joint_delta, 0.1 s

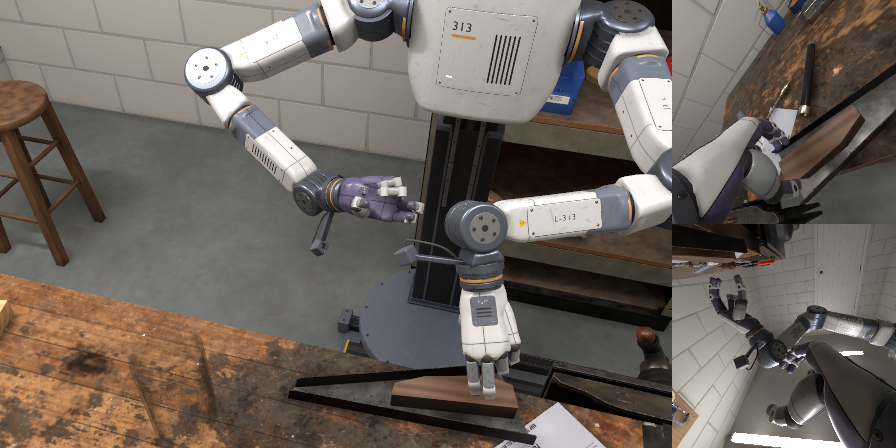R joints 50 61 -90 117 -122 -46 51, 485 -102 237, 70 26 66, -21 96 -16, 57, tips 15 11 124, 24 83 125, 6 83 125, -10 40 66, -21 39 60. L joints 74 18 -84 84 38 -92 71, 630 79 83, -8 22 -97, -98 -19 4, 54, tips 15 -12 124, 23 -81 125, 6 -81 125, -10 -41 65, -21 -39 59. Torso joints 736. Camera 1172 -3 825, -72 -19 -67, -26 96 1

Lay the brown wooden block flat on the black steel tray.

R500500500500501501500499t500500500i500500500m500501500r500500500l500500500 L532498529548528433503499t500500500i500499500m500500500r500501501l500500500
